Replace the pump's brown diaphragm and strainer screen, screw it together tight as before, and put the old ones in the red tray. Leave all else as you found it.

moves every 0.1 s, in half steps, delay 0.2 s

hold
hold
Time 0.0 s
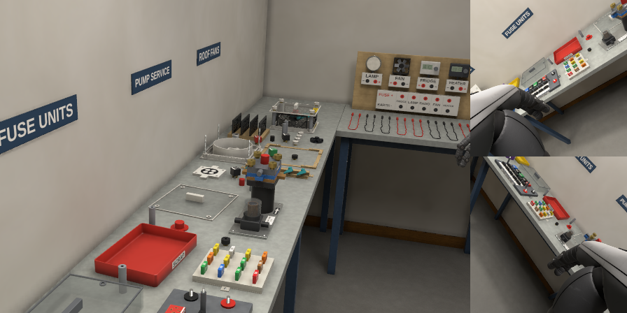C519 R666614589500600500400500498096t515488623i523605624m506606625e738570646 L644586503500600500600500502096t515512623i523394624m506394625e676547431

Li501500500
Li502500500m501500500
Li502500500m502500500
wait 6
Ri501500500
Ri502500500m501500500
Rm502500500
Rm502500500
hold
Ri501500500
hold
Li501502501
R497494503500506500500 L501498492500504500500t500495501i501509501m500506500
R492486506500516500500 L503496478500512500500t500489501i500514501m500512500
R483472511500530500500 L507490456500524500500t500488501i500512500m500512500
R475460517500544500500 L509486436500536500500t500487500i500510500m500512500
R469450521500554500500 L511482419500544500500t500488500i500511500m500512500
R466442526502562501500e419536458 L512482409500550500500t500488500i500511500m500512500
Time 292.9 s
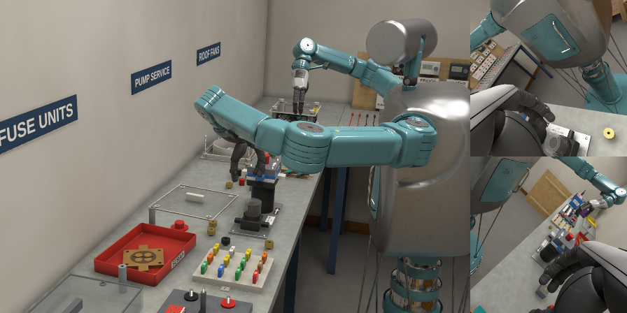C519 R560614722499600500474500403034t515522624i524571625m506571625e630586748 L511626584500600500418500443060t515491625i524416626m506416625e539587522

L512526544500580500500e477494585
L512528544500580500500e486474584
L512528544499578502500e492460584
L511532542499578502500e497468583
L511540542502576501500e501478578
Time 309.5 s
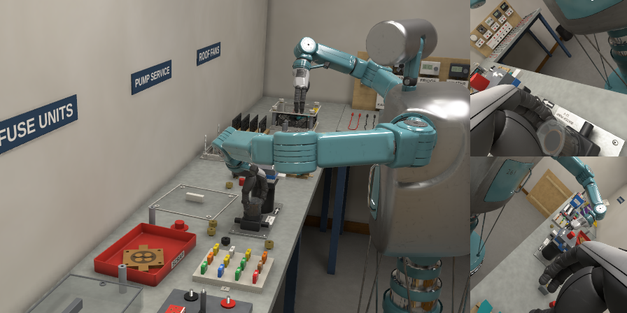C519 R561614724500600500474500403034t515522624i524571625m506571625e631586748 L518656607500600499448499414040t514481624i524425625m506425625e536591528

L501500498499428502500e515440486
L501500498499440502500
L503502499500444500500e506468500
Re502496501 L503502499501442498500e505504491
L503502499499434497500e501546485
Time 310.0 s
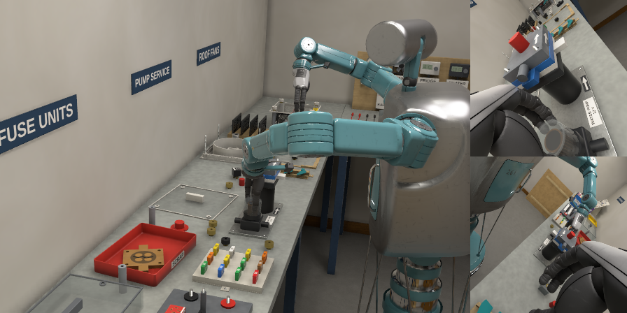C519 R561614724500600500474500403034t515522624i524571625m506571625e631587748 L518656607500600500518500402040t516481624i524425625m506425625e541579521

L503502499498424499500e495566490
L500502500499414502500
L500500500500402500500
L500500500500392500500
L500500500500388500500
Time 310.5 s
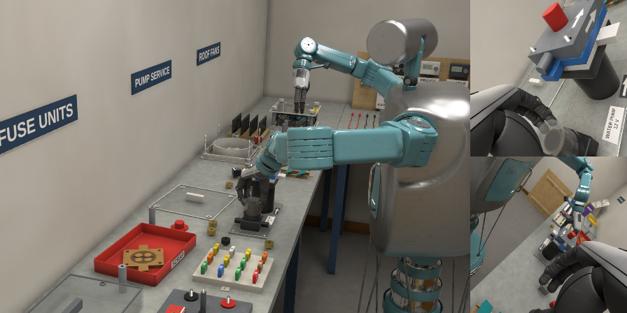C519 R561614724500600500474500403034t515522624i524571625m506571625e631586748 L518656607500600500573500431040t515481624i524425625m506425625e540587520

L500500500497402501500t501489498i499506499m500506498e469514591
L500500500497436501500t500498500i500501500m500501500
L500500500497468501500t500501500i500499500m500499500
L501500498498488499500i500498500m500498500
Lt500501500i500498500m500498500
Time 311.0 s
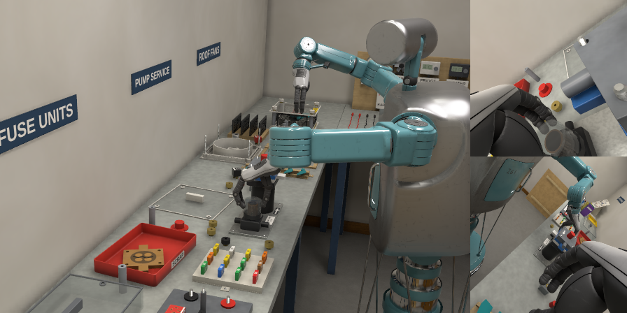C519 R561614724500600500474500403034t515522624i524571625m506571625e631586748 L518656607500600500600500508042t515482624i524425625m506425625e532592538

Lt500502500i500497500m500497500
L500500500500500500500t500503500i500497500m500497500
L500500500500502500500i500499500
L500502500500536500500
L500502500501580498500i499500500e521486425
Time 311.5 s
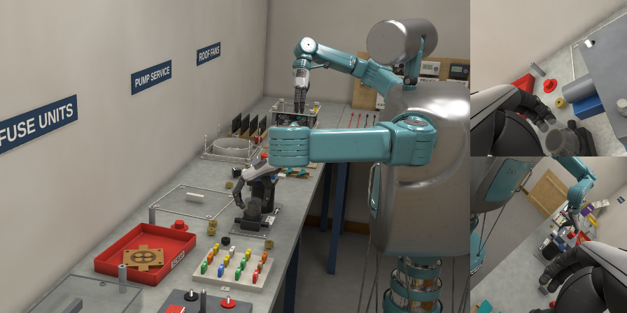C519 R561614724500600500474500403034t515522624i524571625m506571625e631586748 L518656607500600500599500514049t515485624i524421625m507421625e532592540

L501500498501604498500
L501498498500610500500i500499500e538484407
L500498500502604501500
L502500501503596499500e525472458
L500500500503586499500
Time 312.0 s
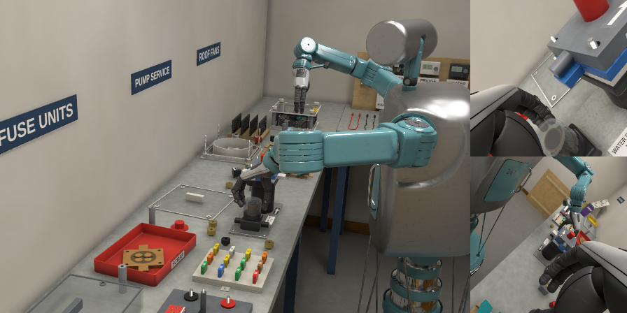C519 R561614724500600500474500403034t515522624i524571625m506571625e631586748 L518656607501600499586499450051t515486624i524421625m507420625e538590523

L498498499502576501500
L498498499502568501500
L497498501500566500500e497516503
L497500501500572500500e491550508
L500502500500580500500e489572513
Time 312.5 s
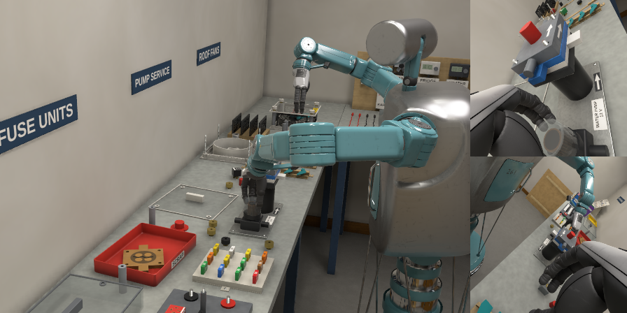C519 R561614724500600500474500403034t515522624i524571625m506571625e631586748 L518656607500600500529499404051t515486624i524420625m507420625e541584518

L502502501500586500500
L500498500500596500500
L502500501500606500500
L499500502500612500500
L499500502500612500500
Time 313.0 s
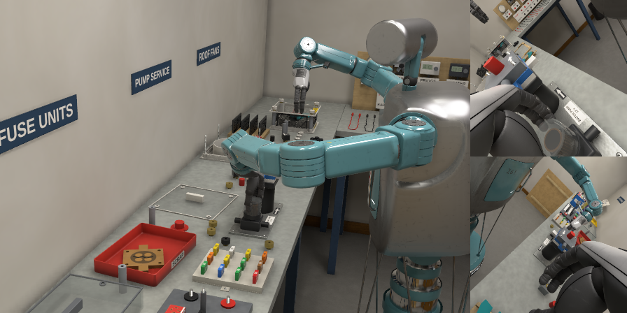C519 R561614724500600500474500403034t515522624i524571625m506571625e631586748 L517656607500600499457499410051t515486624i524420625m507420625e537597525

L500500500500612500500e477492604
L500500500499612502500
L498500499499612502500e492484597
L498502499497612503500e498478586
L498500499499612504500e501466572
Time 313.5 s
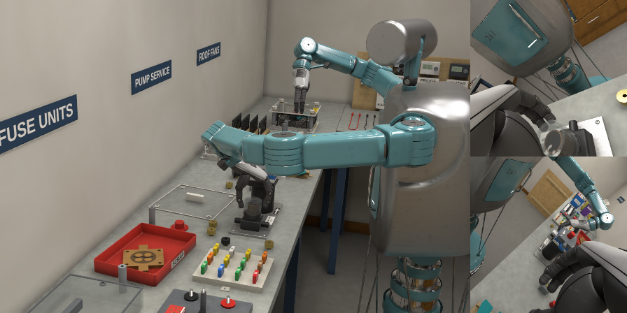C519 R561614724500600500474500403034t515522624i524571625m506571625e631586748 L518656607501600501401501488051t515486624i524420625m507420625e531599550

L498500499499604504500t500496500i500503500m500504500e504454556
L498498499499572502500t500495500i500505500m500505500
L498498499497536501500t500495500m500505500
Lt501500500i500505500m500505500
L500502500500504500500i500501500m500501500
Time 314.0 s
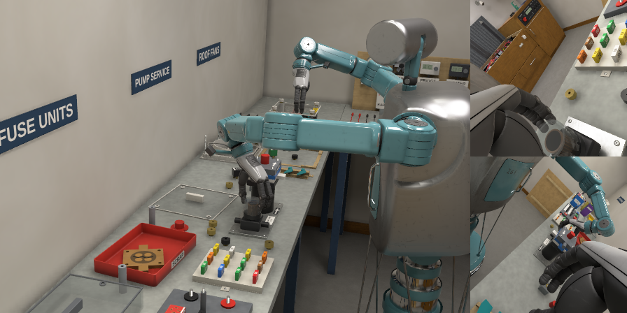C519 R561614724500600500474500403034t515522624i524571625m506571625e631586748 L518656607500600501429500570045t515484624i524423625m506423625e531591566

Lt500493499i499503500m500504499
Lt500485498i499505499m500506498
Lt500481497i499508499m500509498
hold
L500500500500490500500t501481496i499509498m500510497
L500500500499450502500
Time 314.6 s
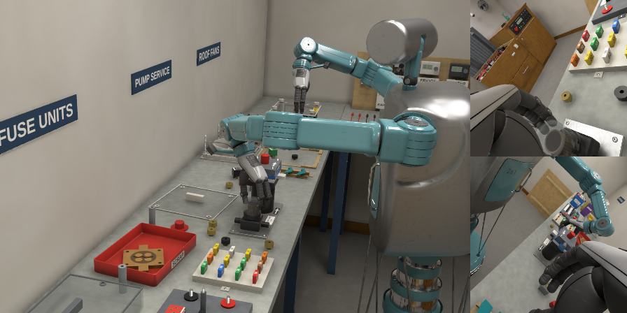C519 R561614724500600500474500403034t515522624i524571625m506571625e631586748 L518656607501600500433500575041t515482624i524426625m506426625e531591567

L500500500499410502500e495508465
L500500500500392500500
L498500499500390500500e499504428
L499500497500390500500
L501500498500388500500e508498403
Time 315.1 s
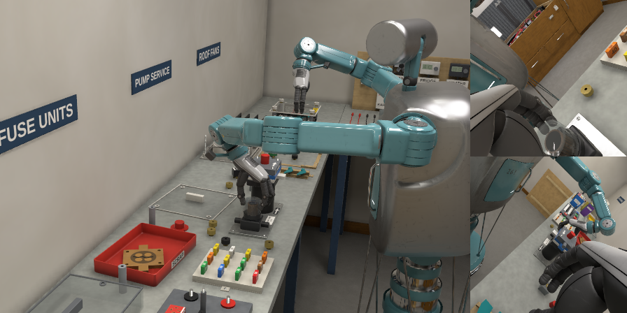C519 R561614724500600500474500403034t515522624i524571625m506571625e631586748 L518656607500600500405500530040t515481624i524426625m507426625e530593561

L501500498502388501500
L501500498502388501500e521488395
L499500497500388500500
L499500497500392500500e531474416
L501500498502400501500
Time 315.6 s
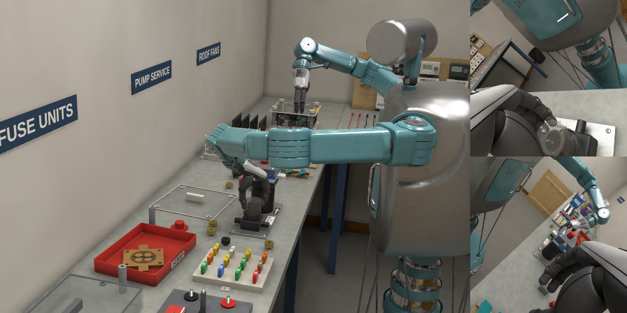C519 R561614724500600500474500403034t515522624i524571625m506571625e631586748 L518656607500600499424499435040t514481624i524426625m507426625e533592536

L501502498501408503500e526454454
L500502500500422500500e517440481
L500500500500438500500
L501500498500446500500
L503500499500450500500e506460508
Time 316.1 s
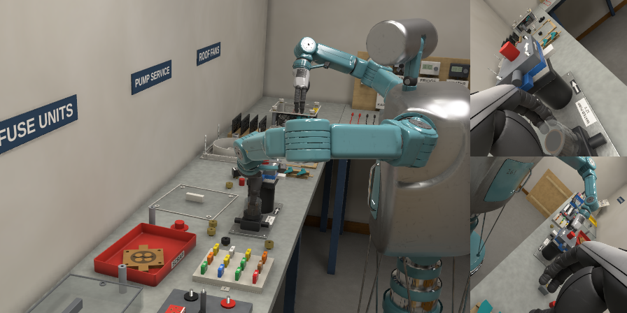C519 R561614724500600500474500403034t515522624i524571625m506571625e631587748 L518656607500600500501500400040t515481624i524426625m507425625e540582521

Re503496499 L503502499500448500500e503502492
L503502499498438499500e499548478
L503502499500428500500e495572484
L500502500500418500500e489570502
L501500498500404500500
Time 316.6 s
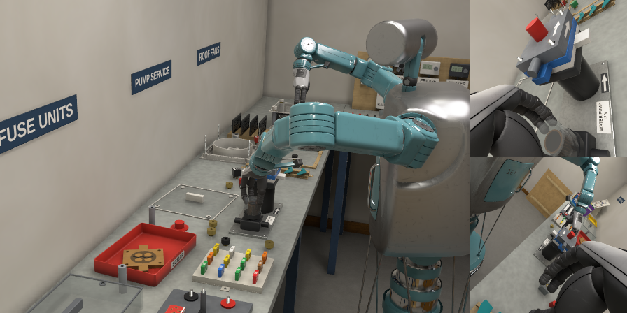C519 R561614724500600500474500403034t515522624i524571625m506571625e631587748 L518656607500600500549499413040t514481624i524426625m507425625e541578521

L500500500500392500500
L500500500500388500500t504483497m499511497e463516591
L500500500497398501500t502488498i499506499m500507498
L500500500497432501500t500497500i500501500m500502500
L503500499498464499500t499500500i500499500m500499500
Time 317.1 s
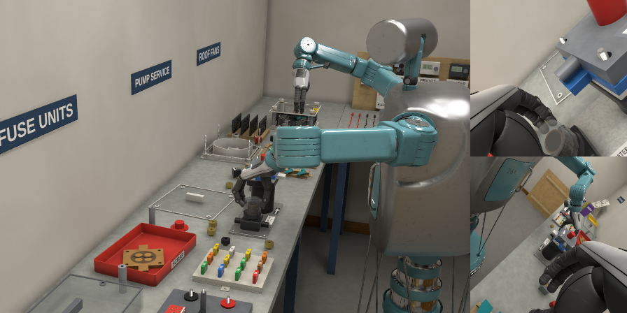C519 R561614724500600500474500403034t515522624i524571625m506571625e631586748 L518656607501600501598500481040t514481624i524426625m506425625e535589531

Lt500501500i500498500m500498500
L501502498498496499500t500501500i500498500m500498500
L500500500t500502500i500498500m500498500
L500500500t500503500i500497500m500497500
L500500500500502500500i500498500m500498500
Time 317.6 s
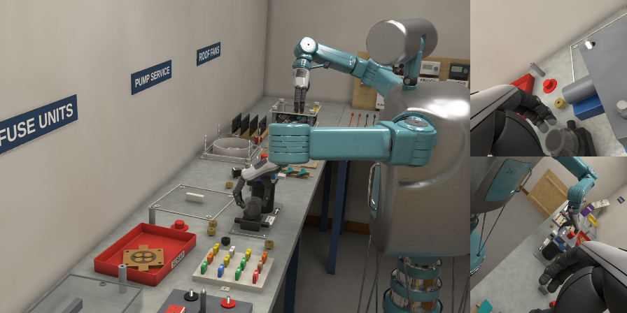C519 R561614724500600500474500403034t515522624i524571625m506571625e631586748 L518656607500600500599500514045t514483624i524423625m506423625e532591540

L500500500500532500500t501502500
L500500500500576500500e520486431
L501500498500602500500
L501500498501610498500e538486407
L501500498501604498500
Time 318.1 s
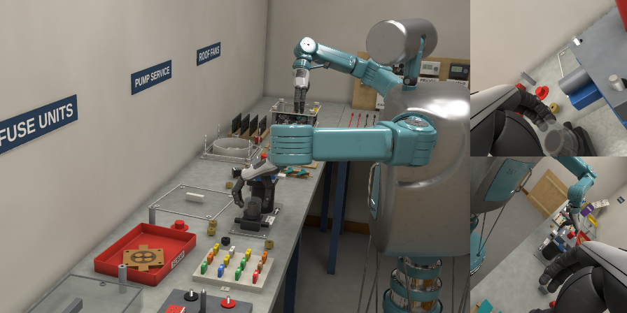C519 R561614724500600500474500403034t515522624i524571625m506571625e631586748 L518656607500600499599500489050t514486624i524421625m506420625e534590534

L501498498502594501500e527472452
L500500500502584501500
L498498499503574499500
L498498499501568498500
L498498499500564500500
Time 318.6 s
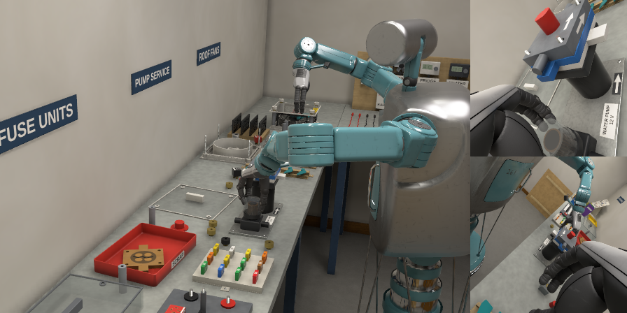C519 R561614724500600500474500403034t515522624i524571625m506571625e631586748 L518656607500600499554499416050t515486624i524421625m506420625e541584518

L497500501499568502500e492546506
L499502502500576500500e489574509
L501502498501582498500e486574523
L503500499503592499500
L502500501502604501500
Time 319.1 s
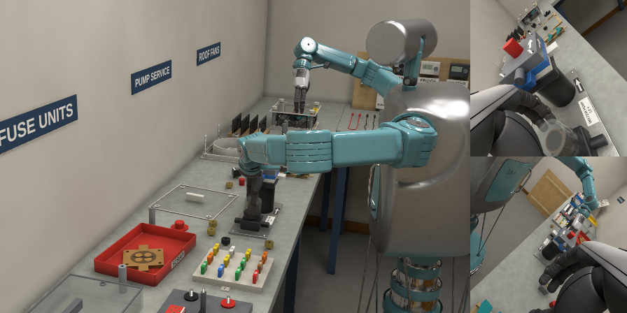C519 R561614724500600500474500403034t515522624i524571625m506571625e631586748 L517656607500600499494499400050t515486624i524421625m506420625e540590520

L499500502500612500500
L499500502500612500500e467504603
L499500502499612502500
L500498500499612502500e483486604
L500500500499612502500
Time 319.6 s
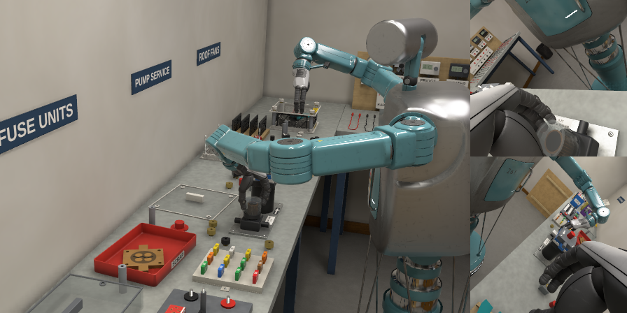C519 R561614724500600500474500403034t515522624i524571625m506571625e631586748 L518656607501600501417501445050t515486624i524421625m506420625e533599538

L498500499499612504500e495482589
L498502499497612503500e501470578
L497498501497610503500t501498500i500501500m500502500e504464563
L498498499499582502500t501494500i500505500m500505500e503470539
L499500497500546500500m500505500
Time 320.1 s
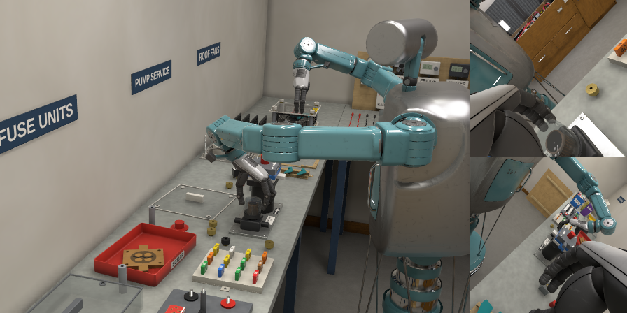C519 R561614724500600500474500403034t515522624i524571625m506571625e631586748 L518656607501600501409500541050t515486624i524421625m506420625e530595562

L498500499500518500500i500504500m500505500
Lt500499500i499500501m500501500
L500500500499500502500t500491499i499503500m500504499
Lt500484497i499507499m500507498
Lt500481496i499509498m500509497
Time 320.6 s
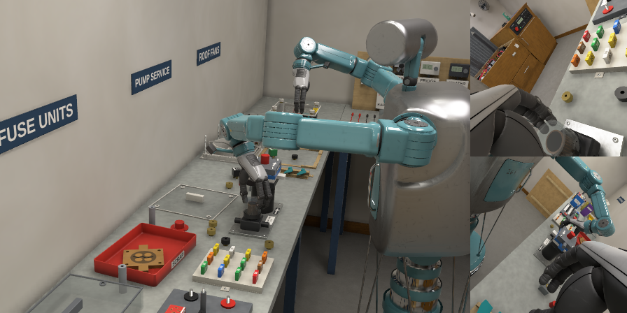C519 R561614724500600500474500403034t515522624i524571625m506571625e631586748 L518656607501600500433500574044t516483625i524424625m506424626e531591567

L500500500500484500500
L500500500500442500500t500481496i499510498m500510497
L500500500500406500500e497510461
L501500498500392500500
L500500500500390500500e501504424
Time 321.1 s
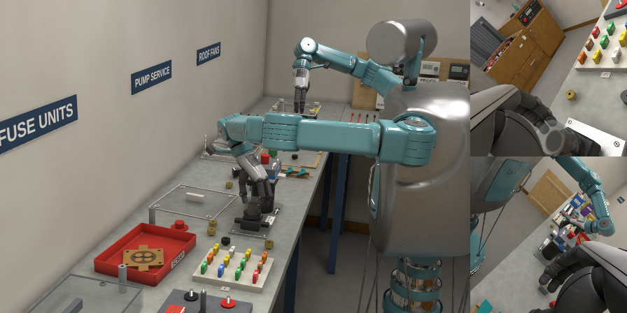C519 R561614724500600500474500403034t515522624i524571625m506571625e631586748 L517656607500600500421500561041t515481624i524426625m506425625e531592565

L500500500500388500500
L500500500500388500500e511498400
L500500500500388500500
L500500500500388500500t503481497i499509499e522490398
L500500500502390501500
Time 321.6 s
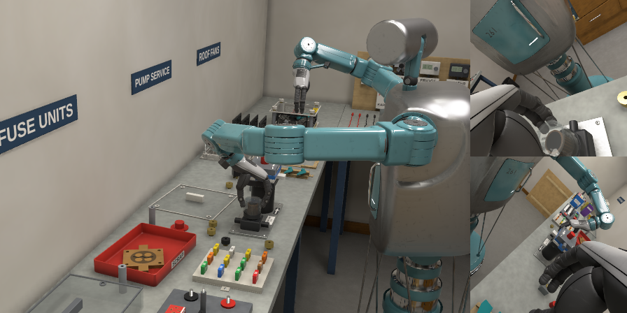C519 R561614724500600500474500403034t515522624i524571625m506571625e632586748 L518656607500600499406500466041t514481624i524426625m507425625e531593546

L500500500502394501500e533472416
L501500498500402500500
L500502500500410500500e524446462
L500502500500422500500
L501500498500436500500e511440499
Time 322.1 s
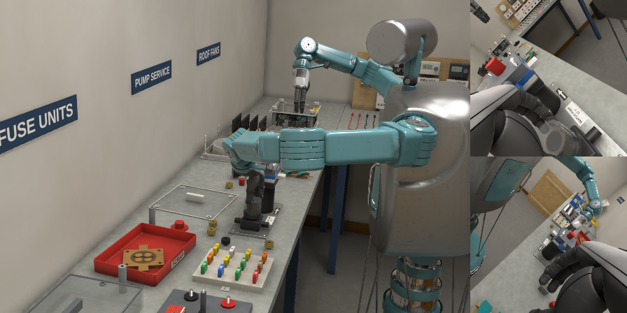C519 R561614724500600500474500403034t515522624i524571625m506571625e632586748 L518655607500600499475499403041t515481625i524426626m507425625e538588523

L501502498500444500500e509456503
Re501500498 L501502498500446500500e505486498
L503502499501440498500e502526488
L502502501500430500500e497560484
L498502499500420500500e491566495
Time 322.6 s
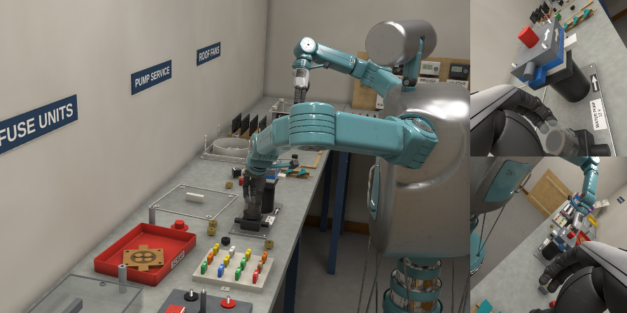C519 R561614724500600500474500403034t515522624i524571625m506571625e631587748 L518655607500600499533499406041t515481625i524426626m507425625e541576521

L498502499500408500500
L498502499500396500500
L500502500497388501500
L500500500497388501500e462512603
L500496500497416501500
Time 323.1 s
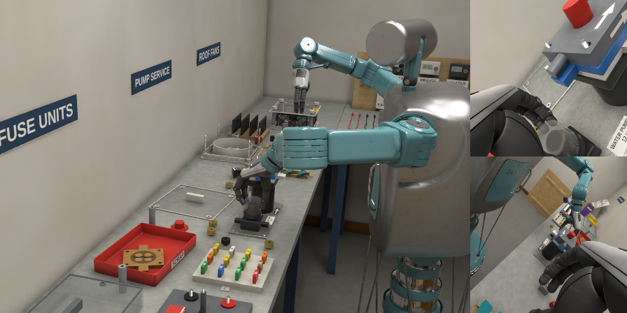C519 R561614724500600500474500403034t515522624i524571625m506571625e631587748 L518655607501600501589500454041t515481625i524426626m507425625e538588524

L500494500497454501500
L501494498498480499500
hold
hold
hold
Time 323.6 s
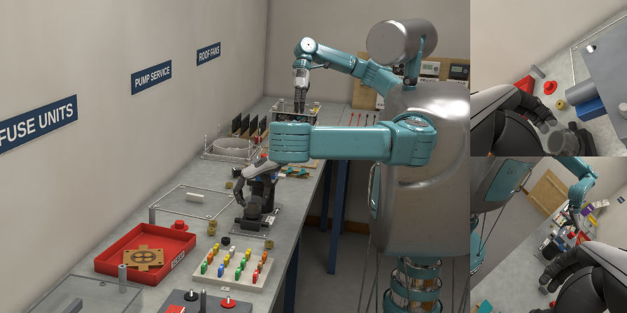C519 R561614724500600500474500403034t515522624i524571625m506571625e631586748 L518654607500600500599500513041t516481625i524426626m507425625e532590540

R494488485t500496500i500504500m500504500 L500484500
R488476466i500505500m500505500 L500464500
R476470439 L500450500
R468472415500502500500 L498446499e504466493
R458474393 L486438491e508460482
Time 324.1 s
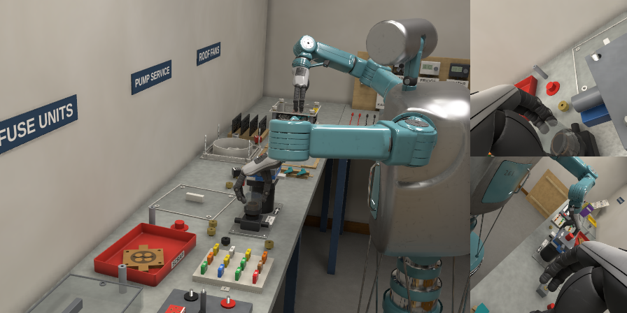C519 R560611721500600500474500403040t515520624i524574625m506574625e630586748 L518651607500600500599500514041t516481625i524426626m507425625e532588540

R454476381498504499500e436472484 L471428480500498500500
R452482374e429472478 L444426460500496500500
R452486374499504502500e424472470 L420430443500494500500
R451492371e423470461 L405440432500494500500
R451494371 L398448427500494500500
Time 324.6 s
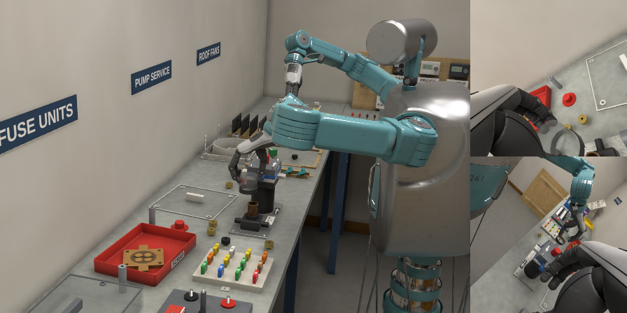C519 R550605693500600500472500404043t515518624i524576625m506576625e615579744 L511634603500600500599500515041t516481625i524426626m507425625e535579534

R450500373498502499500 L396456426500494500500
R450506375498504499500e416476435 L395464424499494502500
R450512375499504502500e421476429 L395468424499494502500
R452518376499504502500e423484423 L395470424499494502500
R452526376e425492415 L403474431499494502500
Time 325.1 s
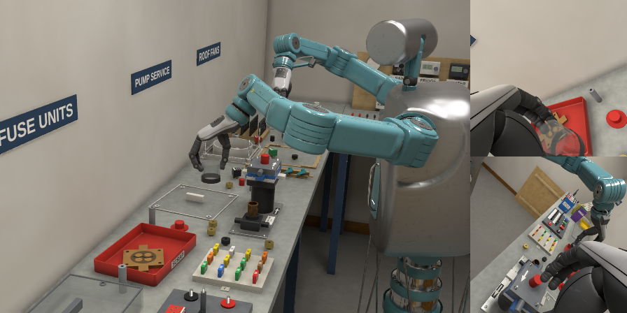C519 R537604659501600500470501405043t515518624i524576625m506576625e592572730 L485620584501600500598499521041t516481625i524426626m507425625e540577522

R453536378499504502500e431496411 L415480439499494502500
R454550383e438510409 L436488457
R453562389e443520407 L457492472t501481496m499509498
R460580402499502502500e451532414 L479494487
R467596419e461544428
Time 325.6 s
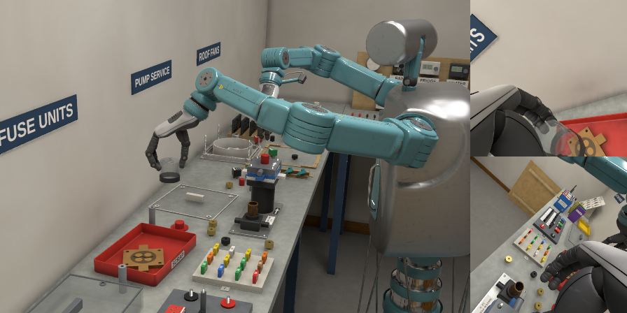C519 R525612627501600501467501405043t515518624i524576625m506576625e574570707 L462615567501600500597499525041t516481625i524426626m507425625e539577524

R475604445499502502500e473550450
R483600469e483550471
R491582489e491540489
R497562497
R499548502
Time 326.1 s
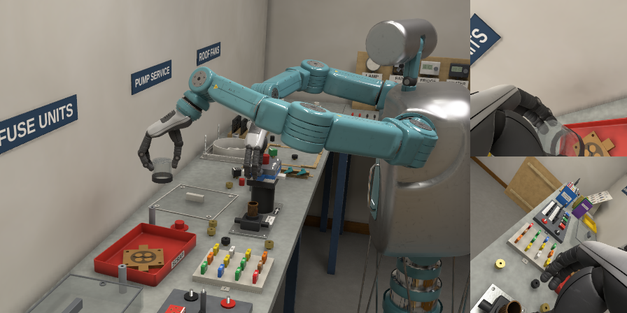C519 R518635608501600500466501406043t515518624i524576625m506576625e564581690 L459614565500600500597500525041t516481625i524426626m506425625e539577525

R499538502
R499524502 L500500500
hold
hold
Lt500481496
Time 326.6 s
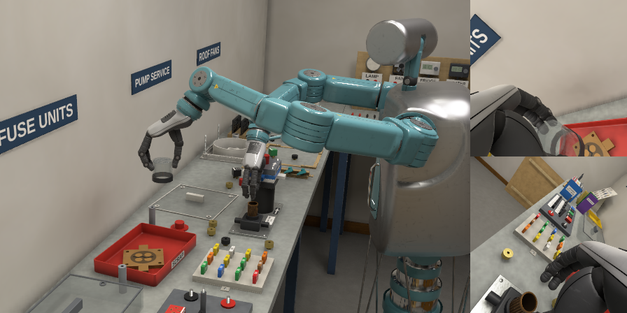C519 R518647607500600500466500406043t515518624i524576625m506576625e563587690 L459614565500600500597500525041t516481625i524426626m506425625e539577525

hold
R501506498
R501518496
R503530497
R500534500
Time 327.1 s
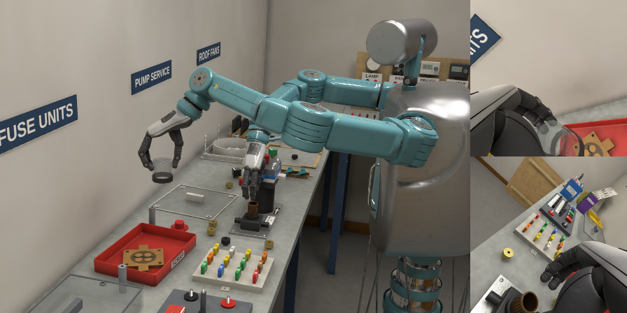C519 R518648607500600500466500406043t515518624i524576625m506576625e563587689 L459614565500600500597500525041t515481625i524426626m506425625e539577525

R500534500t500507500i500494500m500494500
R500532500t500512500i500489500m500489500
R500522500i500488500m500488500
Rt501504499i499498499m500498499
Rt501508498i499498499m500498499
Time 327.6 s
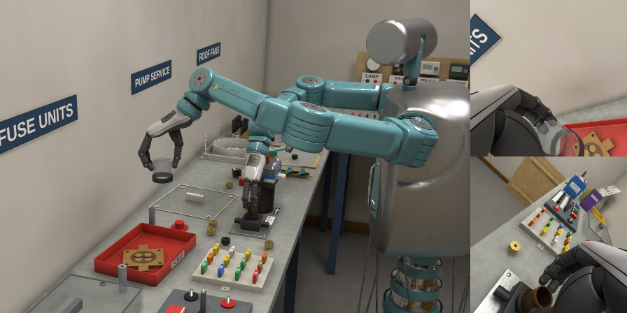C519 R518657607500600500466500406027t515526625i524568626m506568625e563592689 L459614565500600500597500525041t514481625i524426626m506425625e539577525

Rt501513497i499497499m500497498
Rt501511497i499495499
Ri499494498m500494498
hold
Ri500494499
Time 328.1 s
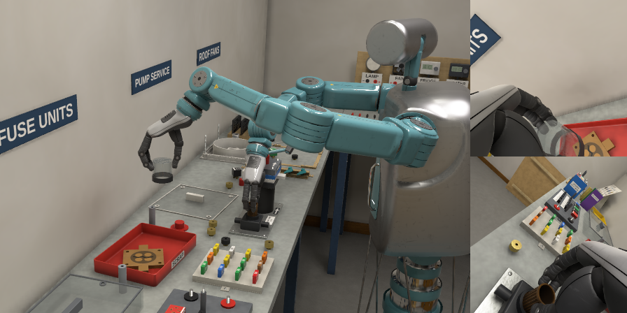C519 R518657607500600500466500406023t515530624i524567625m506567625e563593689 L459614565500600500597500525041t514481625i524426626m506425625e539577525

hold
R500500500
hold
R500498500
R500486500
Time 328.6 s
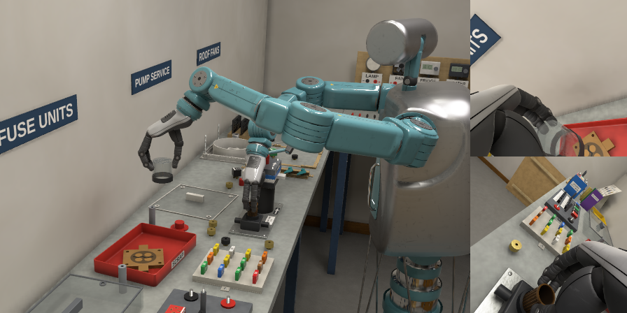C519 R518657607500600500466500406022t515529624i524566625m507567625e563593689 L459614565500600500597500525041t514481625i524426626m506425625e539577525

R500470500e501476503
R500458500
R499450502
R493434502
R484420505
